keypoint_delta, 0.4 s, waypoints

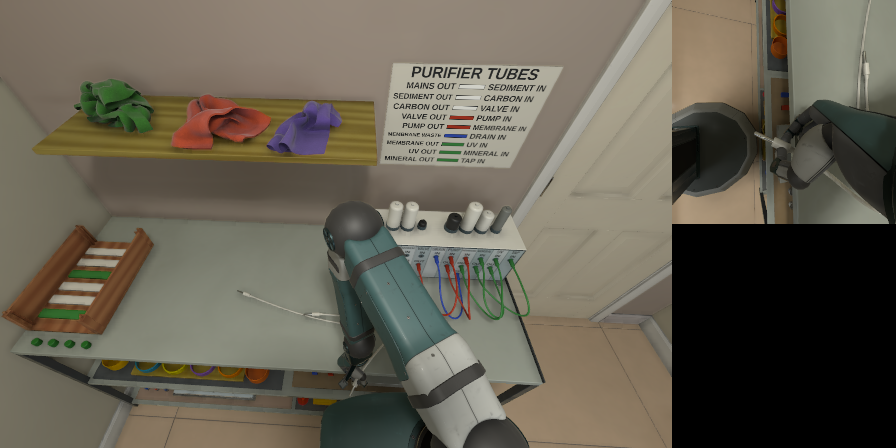R 67 969 246, 41 81 -42, -56 59 59, 1, tips 17 34 106, 19 55 108, 6 44 63. Base. Head 2 48. Camera 1794, 0 74 67, 100 0 0

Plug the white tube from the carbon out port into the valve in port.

R492454555426515479441508481t503520487i505478483m500500500 B500500500
